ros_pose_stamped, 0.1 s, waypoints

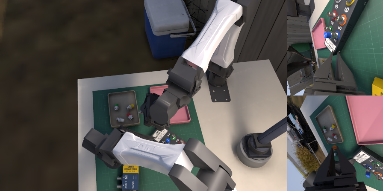R 342 -133 910, 55 -9 -83, -83 9 -55, 12. L 324 -44 854, -39 -67 -63, 32 55 -78, 13. Camera 364 369 1719, -2 -56 -83, -100 4 0
right_pose: {position: {x: 0.3422, y: -0.1327, z: 0.9100}, orientation: {x: -0.634, y: 0.717, z: -0.226, w: 0.181}}
right_gripper: {position: 0.0123}
left_pose: {position: {x: 0.3236, y: -0.0442, z: 0.8542}, orientation: {x: -0.233, y: -0.873, z: 0.414, w: 0.111}}
left_gripper: {position: 0.0134}

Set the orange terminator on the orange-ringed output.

right_pose: {position: {x: 0.3313, y: -0.1207, z: 0.9125}, orientation: {x: -0.693, y: 0.663, z: -0.230, w: 0.164}}
right_gripper: {position: 0.0082}
left_pose: {position: {x: 0.3241, y: -0.0442, z: 0.8541}, orientation: {x: -0.234, y: -0.872, z: 0.417, w: 0.110}}
left_gripper: {position: 0.0133}
